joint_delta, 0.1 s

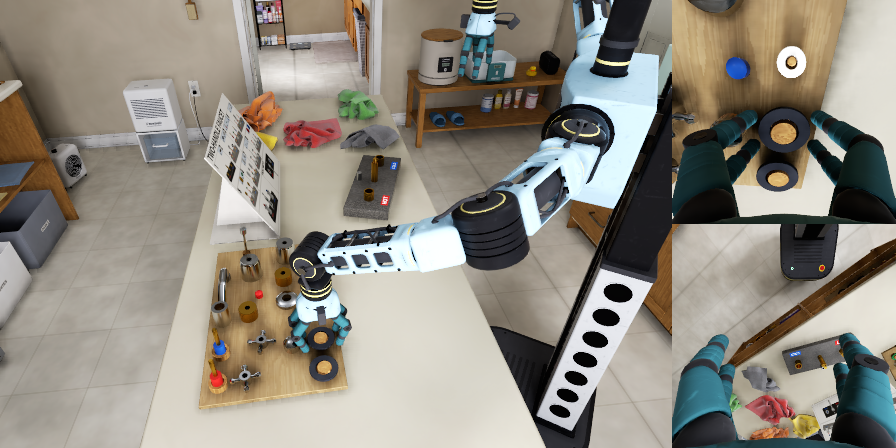R joints -21 133 52 115 -45 91 142, 363 -192 368, 0 0 -100, 0 100 0, 112, tips 19 -66 131, 19 66 131, -19 66 131, -19 -66 131. L joints 93 81 -118 77 96 -66 37, 415 558 27, 0 0 -100, -74 -68 0, 55, tips 19 36 131, 19 -35 131, -19 -35 131, -19 35 131. Torso joints 731. Base. Camera 68 1038 767, 42 -68 -61, -86 -50 -4

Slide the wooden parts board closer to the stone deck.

L498500500500500504500499t500498500i500502500m500502500r500498500 B500500500
